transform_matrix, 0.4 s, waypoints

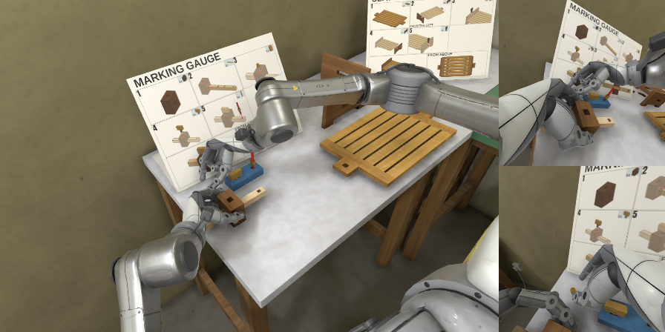R 623 227 45, -10 60 -80, 99 16 0, 14, tips 15 29 134, 16 72 136, 7 47 80, -11 44 71. L 522 219 40, 8 -84 -54, -100 -9 0, 53, tips 13 -16 134, 25 -85 135, 6 -86 135, -11 -86 131. Camera 75 395 584, 66 -34 -67, -52 -85 -8
right matrix: -0.128 0.987 -0.096 0.623 0.786 0.161 0.597 0.227 0.605 0.001 -0.797 0.045; gripper: 0.014; thumb: 0.015 0.029 0.134; index: 0.016 0.072 0.136; middle: 0.007 0.047 0.080; ring: -0.011 0.044 0.071
left matrix: 0.048 -0.996 0.081 0.522 -0.537 -0.094 -0.838 0.219 0.842 -0.003 -0.539 0.040; gripper: 0.053; thumb: 0.013 -0.016 0.134; index: 0.025 -0.085 0.135; middle: 0.006 -0.086 0.135; ring: -0.011 -0.086 0.131

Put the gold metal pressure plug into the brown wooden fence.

right matrix: -0.123 0.987 -0.099 0.622 0.783 0.158 0.601 0.244 0.610 -0.004 -0.793 0.019; gripper: 0.008; thumb: 0.016 0.033 0.135; index: 0.017 0.066 0.136
left matrix: 0.048 -0.996 0.078 0.522 -0.545 -0.092 -0.833 0.219 0.837 -0.003 -0.547 0.036; gripper: 0.039; thumb: 0.018 -0.066 0.116; index: 0.023 -0.054 0.127; middle: 0.006 -0.069 0.131; ring: -0.011 -0.079 0.130
